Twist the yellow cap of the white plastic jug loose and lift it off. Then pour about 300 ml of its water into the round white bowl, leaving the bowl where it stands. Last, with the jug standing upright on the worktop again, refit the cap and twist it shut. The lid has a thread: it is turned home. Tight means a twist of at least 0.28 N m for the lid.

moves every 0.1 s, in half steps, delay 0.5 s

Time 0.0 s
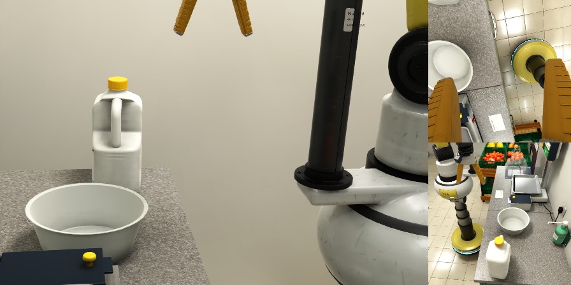C520 R502567584500600500598500520111e582467518

hold
R495502505500506500500
R488506511500514500500
R475514524500528500500
R460524539500546500500
R446530551500560500500
R438534559500570500500
R435536563500574500500
R433536562501576502500
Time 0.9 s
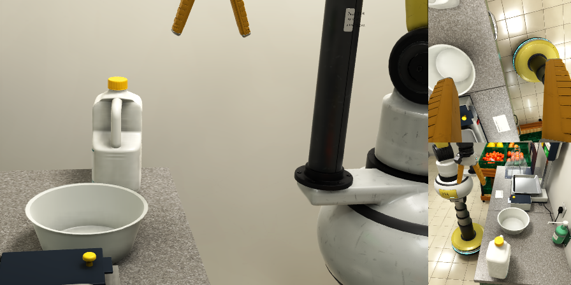C520 R500568587500600500600500509111e579467520

R433536562501576502500
R433536562502576501500
R433536562502576501500
R432538564501578502495
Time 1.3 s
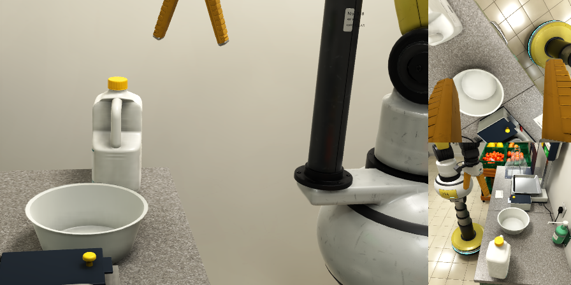C520 R488575598501600499593499462111e565472532

R432536564501578502500
R435536563502576501484
R432536564502578501500
R430538563501578502488
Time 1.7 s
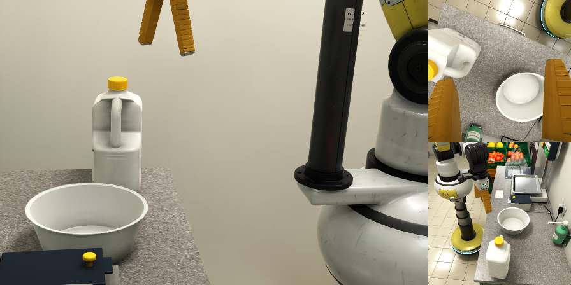C520 R474583611501600500559499419111e552482544

R435534561501572502500
R443530555502566501496
R455524541502552501500
R467518528501536502500
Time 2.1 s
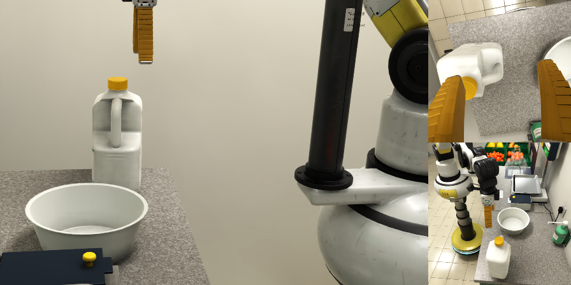C520 R460590625501600499508499400095e539496555

R484508514501518502500
R496502505
hold
R500500500502500501500
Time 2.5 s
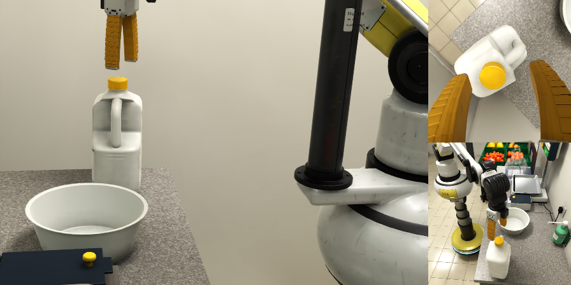C520 R448597636501600499461500408080e530514564

hold
hold
R500502500
R499508502
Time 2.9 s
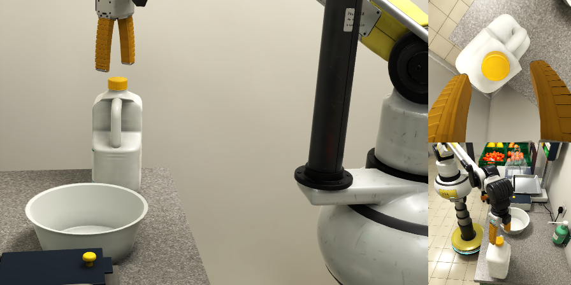C520 R446598638500600500454500411080e528518565

R501518502
R501528502
R503536505
R503538505500502500500
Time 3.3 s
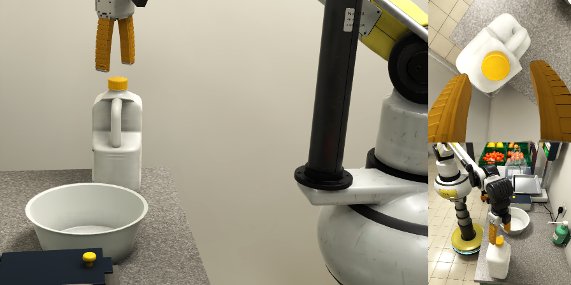C520 R446598638500600500454500411080e528517565

R503532505
R501520502500500500460
R502510501500500500460
R500504500500500500460
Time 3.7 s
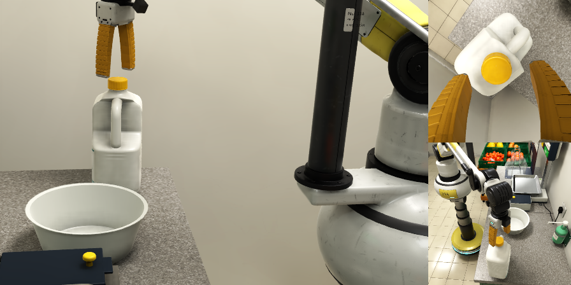C520 R446603638500600500454500411080e528519566

hold
hold
hold
R500500500500500500460
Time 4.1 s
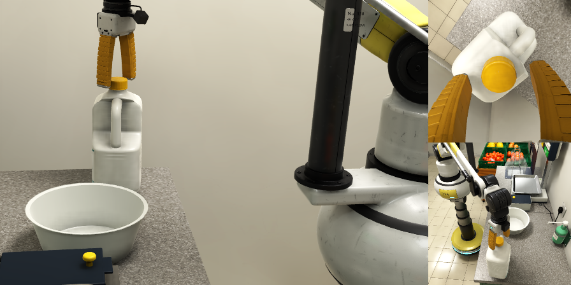C520 R447608639500600500453500412080e528521567

R500500500500500500460
R500502500500500500490
R500502500500500500490
R500502500500500500490
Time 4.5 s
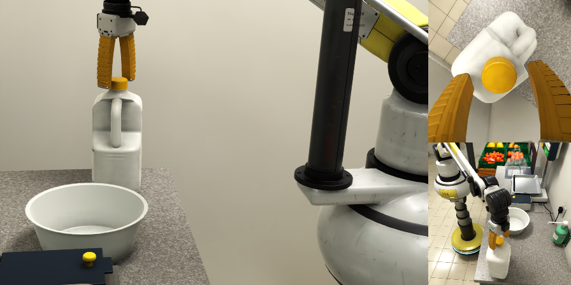C520 R447609639500600500453500412054e528521567

hold
hold
R500502500500486500500
R500502500500464500500
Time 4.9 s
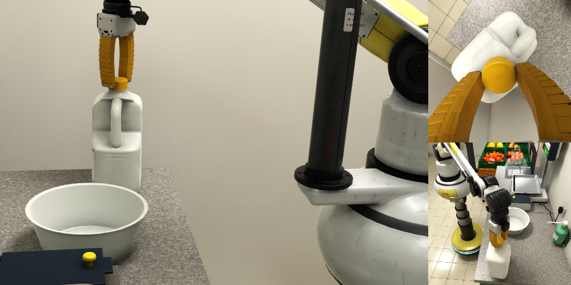C520 R447608639500600500453500411044e528521567

R500510500500462500500
R500520500
R500528500500494500500
R499534502
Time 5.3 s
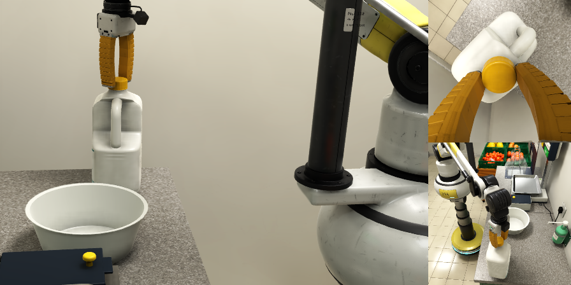C520 R447608639500600500456500410044e528521567

R498534501500500500490
R498528501500500500490
R498524501500472500490
R498522501500428500490
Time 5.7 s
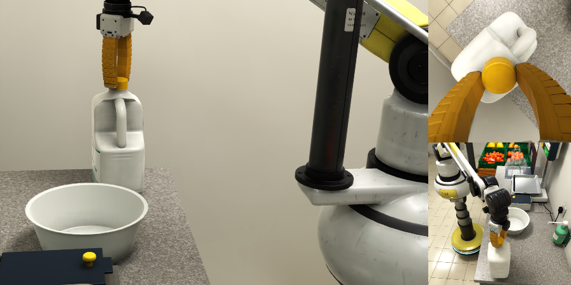C520 R447609639500600500472500404045e527521567

R496522501500396500490
R496520501500382500490
R498514501500380500490
R499506502500380500490
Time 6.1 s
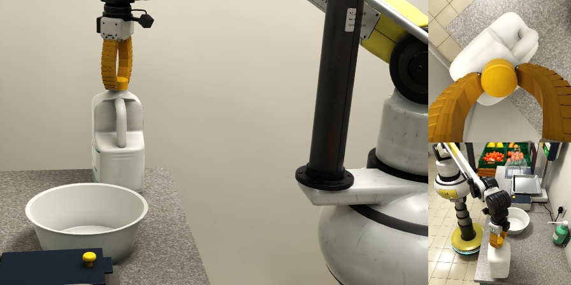C520 R447611639500600500479500402046e527522567

R499502502500410500490
R498504501500456500490
R498504499500488500490
R500506500500498500490
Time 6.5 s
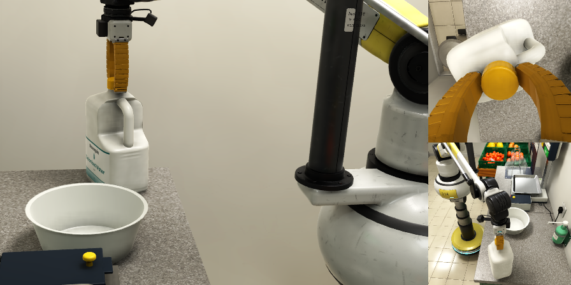C520 R447612639500600500554500416046e527522567

R500506500498498499490
R500506500498500499490
hold
R500506500500500500500
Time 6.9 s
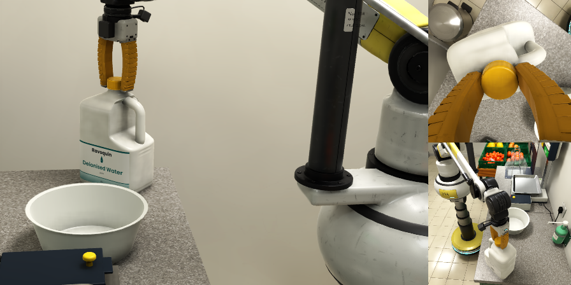C520 R447611639500600500582501443043e527522567

hold
hold
R500502500500472500500
R500498500500428500500
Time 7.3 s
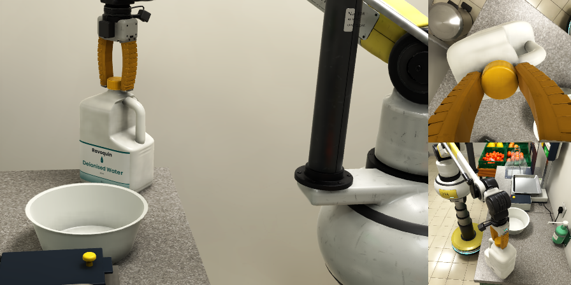C520 R447611639500600500583500444043e527522567

R498496499500398500500
R500494500501390498500
R500494500501388498500
R502494499501386498500
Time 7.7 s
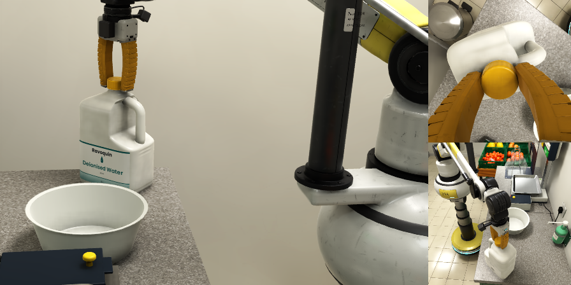C520 R447611639499600500586501449043e527521567

R502492499501388498500
R502492499501390498500
R500492500500388500500
R501492498500388500500
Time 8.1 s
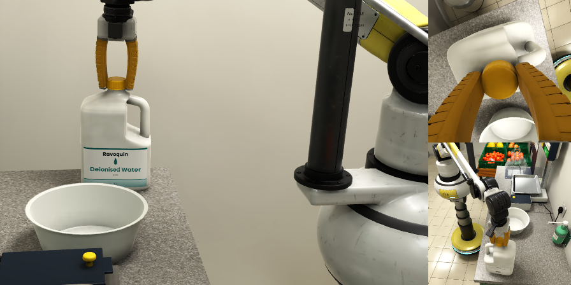C520 R447611639499600500598501522043e527521567

R502490499502388501500
R502490499502388501500
R500488500502388501500
R501490498500390500500
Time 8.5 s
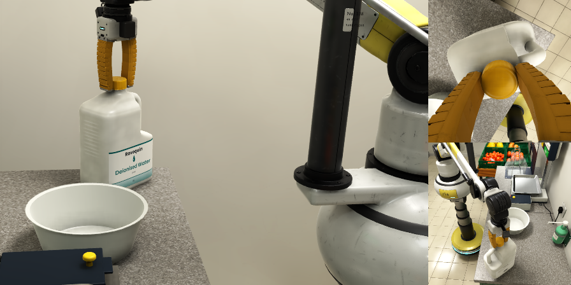C520 R447611639500600500551501586043e527522567

R501490498500388500500
R502490499500386500500
R502488499502386501500
R500490500502388501500
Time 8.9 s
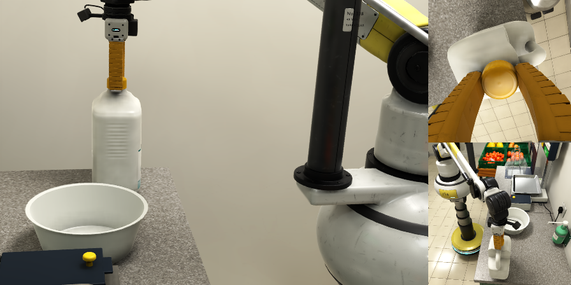C520 R447611639500600500474500597043e527521567

R501490498500388500500
R501490498500388500500
R502488499500388500500
R502484499499388502500
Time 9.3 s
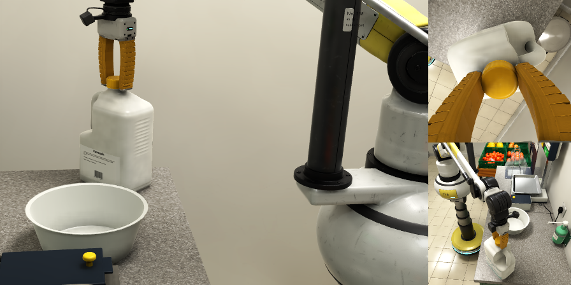C520 R447610639500600500412500548043e527521567

R502480499500416500500
R501476498500458500500
R500466500
R501452498
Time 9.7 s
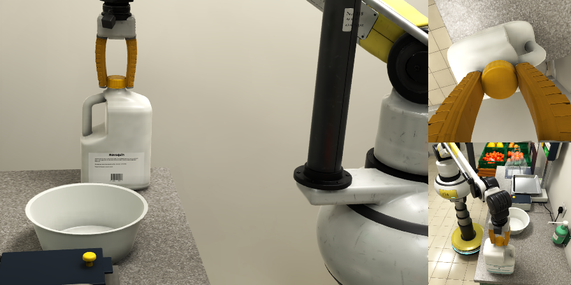C520 R447610639500600500405500470043e527521567

R502442499
R502452499
R502472499
hold
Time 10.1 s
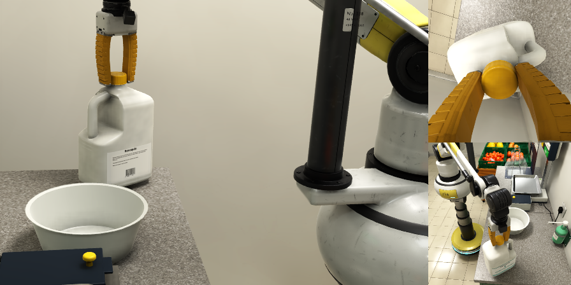C520 R447606639500600500423500436043e528520566

hold
hold
hold
hold
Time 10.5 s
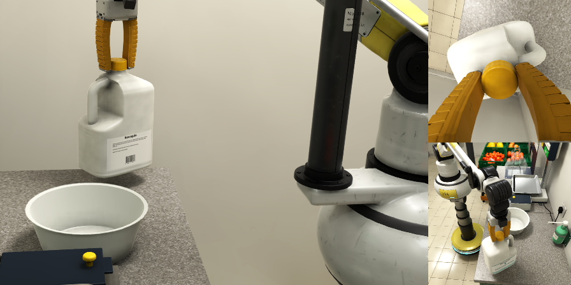C520 R447599639500600500423500437043e529518566

hold
hold
hold
hold
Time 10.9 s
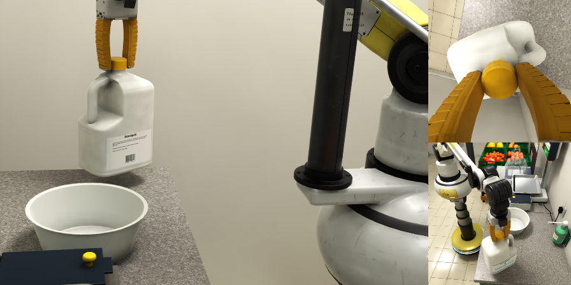C520 R447599639500600500423500437043e529518566

hold
R501490498
hold
hold
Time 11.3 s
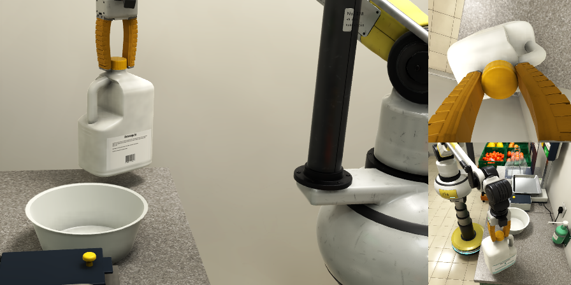C520 R447599639500600500423500437043e529518566

R502492499500504500500
R502498499500520500500
R502504499500540500500
R502512501500566500500
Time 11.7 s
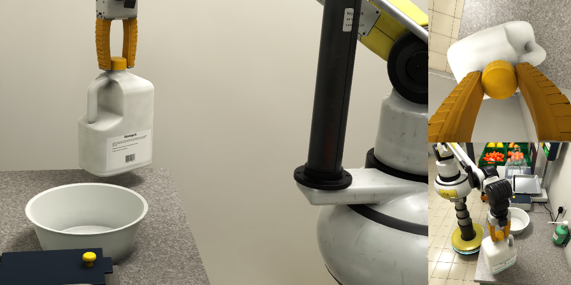C520 R447599639500600500423500437043e529518566

R502514501500588500500
R502514499500604500500
R502514499500616500500
R502516499500622500500
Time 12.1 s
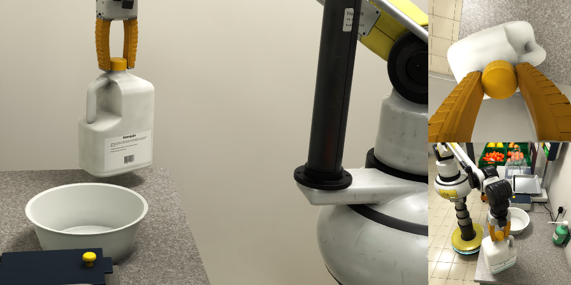C520 R447600639500600500414500448043e529518566

R501514498500624500500
R501508498500624500500
R501502498500622500500
R502500499500624500500
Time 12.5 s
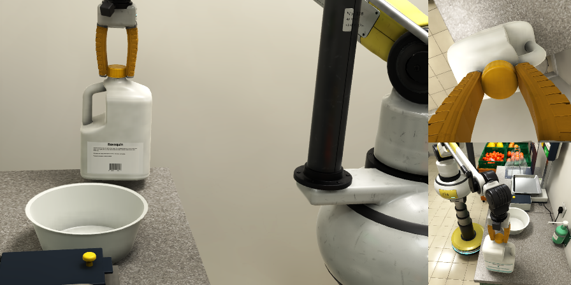C520 R447605639500600500401500517043e528519566

R502500499500624500500
R501496498500624500500
R501492498498622499500
R501492498498624499500
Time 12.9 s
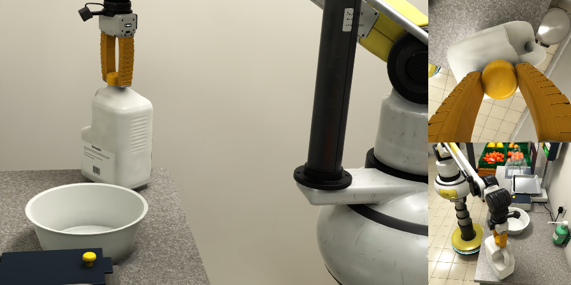C520 R447609639500600500451500587043e528520567

R502492501500622500500
R502492501502622501500
R502492499500626500500
R501492498499624502500
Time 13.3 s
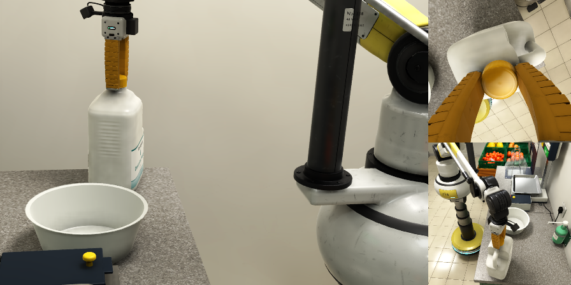C520 R447610639500600500537500593043e527521567

R501492498500622500500
R502492499500620500500
R502492499500620500500
R502494499500602500500
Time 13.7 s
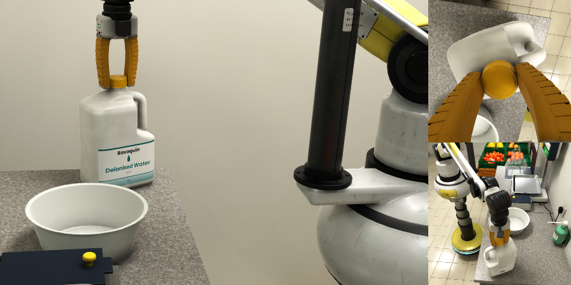C520 R447610639500600500595500530043e527521567

R500498500500584500500
R501500498500558500500
R501498498500540500500
R502496499500522500500
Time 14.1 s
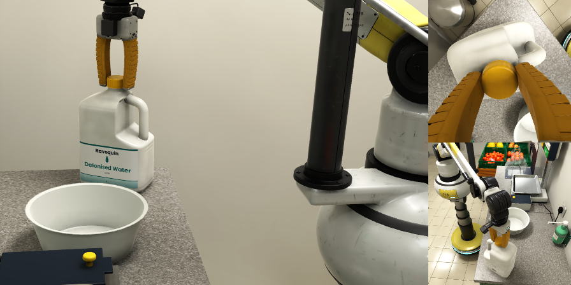C520 R447610639500600500584500446043e527521567

R500504500500510500531
hold
hold
hold
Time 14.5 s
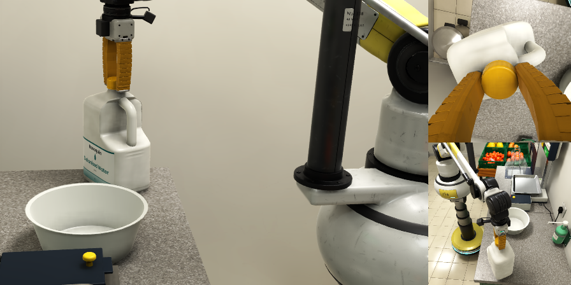C520 R447611639500600500550500414043e527521567

hold
hold
hold
hold
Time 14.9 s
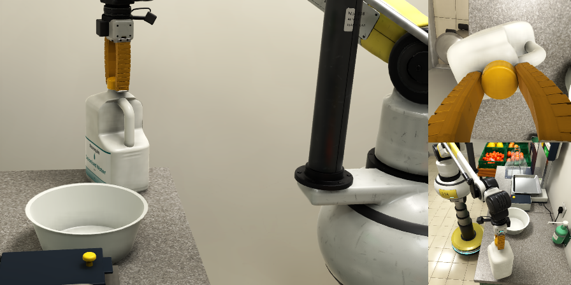C520 R447611639500600501546501411043e527521567

R500498500500506500500
R500496500500536500500
R500492500500570500500
R501492498500590500500
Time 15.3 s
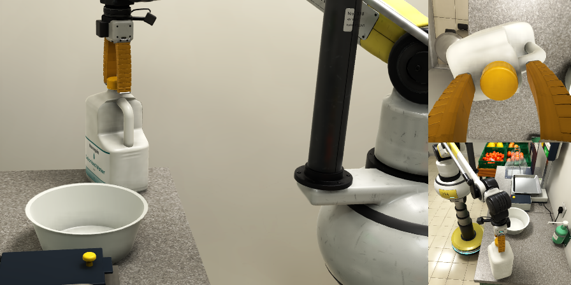C520 R447612639500600500547500411072e527522567

R501490498500594500500
R500490500500592500500
R500492500499586502500
R500496500499558502500
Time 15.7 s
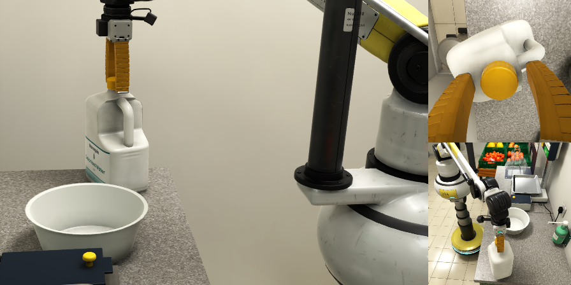C520 R447611639500600500523500403072e527521567

R500498500500524500500
hold
hold
R499500502
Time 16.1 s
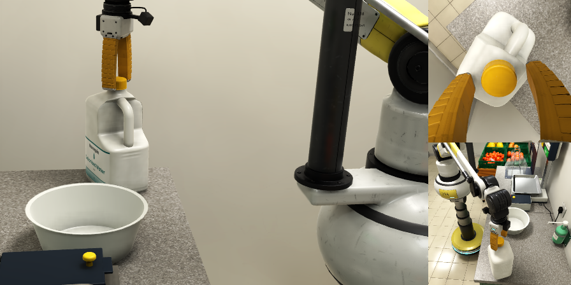C520 R447609639500600500460500409072e528520567

R499500502500500500460
R499500502500500500460
R500500500500500500460
R500500500
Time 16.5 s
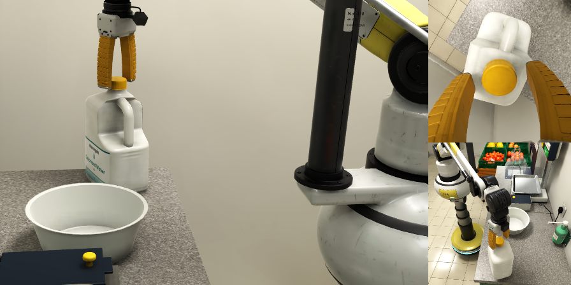C520 R447609639500600500450500413072e528520567

R500500500500500500460
R500502500500500500490
R500504500500500500490
R500508500500498500490
